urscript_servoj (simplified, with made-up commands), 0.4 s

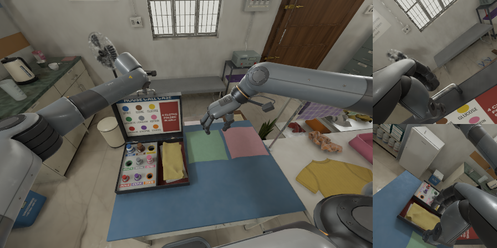R joints 55 95 -49 128 125 -59 -45, 450 -197 387, 0 0 -100, 10 100 0, 48, tips 17 14 124, 26 79 125, 6 79 125, -13 40 67. L joints 78 32 -70 63 50 -56 53, 799 68 380, 13 -1 -99, -99 6 -13, 37, tips 17 -20 123, 26 -73 125, 6 -74 124, -13 -40 67. Torso joints 817. Base. Head -11 46. Camera 129 -16 773, 68 -14 -72, -20 -98 0
right: servoj([0.9584, 1.6592, -0.8514, 2.2261, 2.1856, -1.0221, -0.7791])
right: rq_move(127)
right: set_thumb([0.017, 0.014, 0.124])
right: set_index([0.026, 0.079, 0.125])
right: set_middle([0.006, 0.079, 0.125])
right: set_ring([-0.013, 0.040, 0.067])
left: servoj([1.3620, 0.5612, -1.2137, 1.0960, 0.8745, -0.9803, 0.9241])
left: rq_move(155)
left: set_thumb([0.017, -0.020, 0.123])
left: set_index([0.026, -0.073, 0.125])
left: set_middle([0.006, -0.074, 0.124])
left: set_ring([-0.013, -0.040, 0.067])
set_torso([0.817])
set_base([0.000, 0.000, 0.0000])
set_head([-0.2000, 0.7991])

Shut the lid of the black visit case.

right: rq_move(126)
right: set_thumb([0.016, 0.014, 0.124])
right: set_index([0.027, 0.079, 0.125])
left: servoj([1.3508, 0.5476, -1.2189, 1.0776, 0.8627, -0.9628, 0.9276])
left: set_middle([0.006, -0.073, 0.125])
set_base([0.000, 0.000, -0.0001])
